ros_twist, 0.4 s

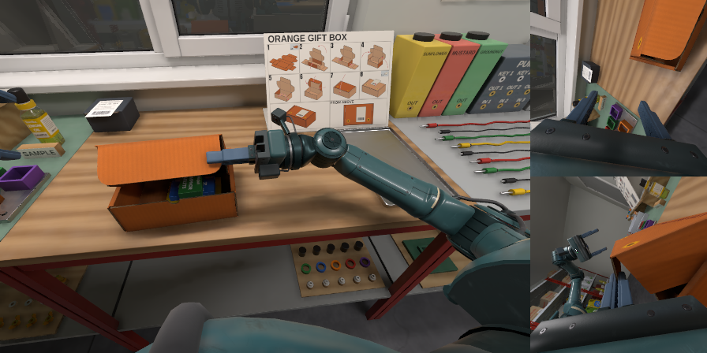R 440 -30 961, 14 99 1, 57 -8 -81, 2. L 481 242 1050, 70 -8 -71, -70 9 -71, 72. Base. Camera 109 -24 1210, 70 -21 -68, -29 -96 0

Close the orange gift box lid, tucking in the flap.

right_twist: {linear: {x: 0.004, y: 0.000, z: -0.001}, angular: {x: -0.01, y: -0.04, z: 0.00}}
right_gripper: {position: 0.000}
left_twist: {linear: {x: -0.020, y: -0.149, z: 0.001}, angular: {x: 0.00, y: 0.00, z: 0.00}}
left_gripper: {position: 0.072}
cmd_vel: {linear: {x: 0.000, y: 0.000}, angular: {z: 0.000}}
